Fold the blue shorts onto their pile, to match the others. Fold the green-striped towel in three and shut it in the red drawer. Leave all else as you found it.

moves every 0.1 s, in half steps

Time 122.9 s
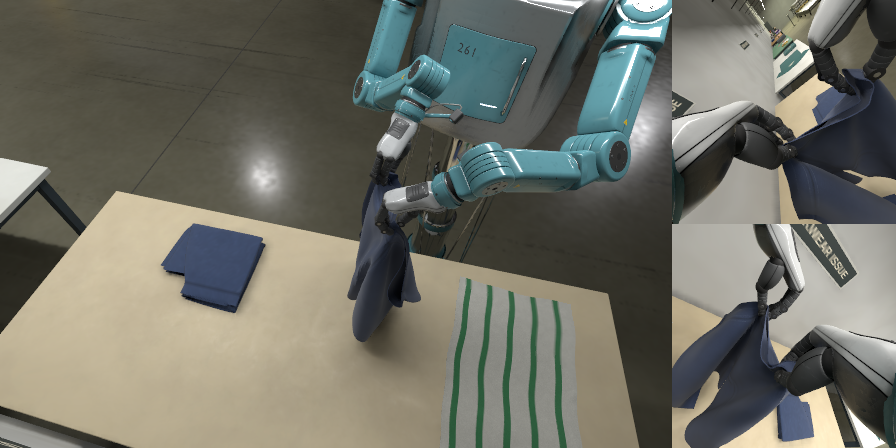C552 R524649404493599491436488424000t514545621i516558625m504559625e520646482 L524649370488599501599512497000t519457623i527445625m505449624e618621391

hold
hold
hold
hold
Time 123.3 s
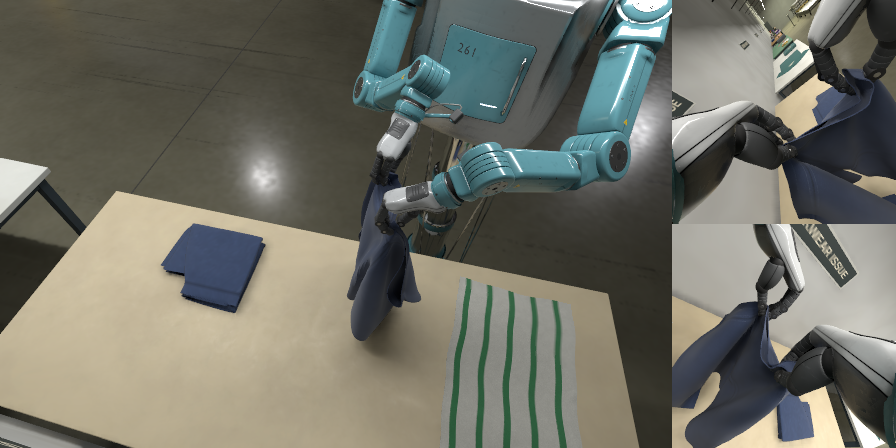C552 R524649404493599491436488424000t514545621i516558625m504559625e520646482 L524649370488599501599512497000t519457623i527445625m505449624e618621391

B500497502
B501489508
B502477517
B503464526
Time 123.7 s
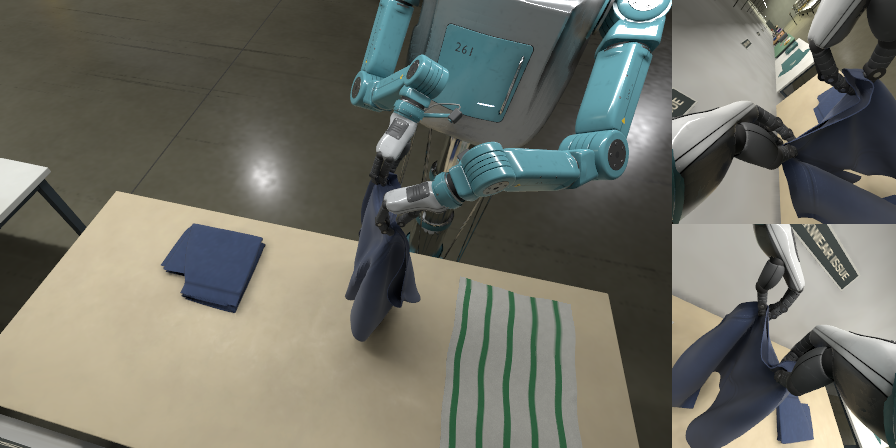C552 R523649403493599491438488423000t514545621i516558625m504559625e516646482 L524649370487599501599513498000t519457623i527445625m505449624e617621393

B504453534
B505445541
B506440545
B507437547
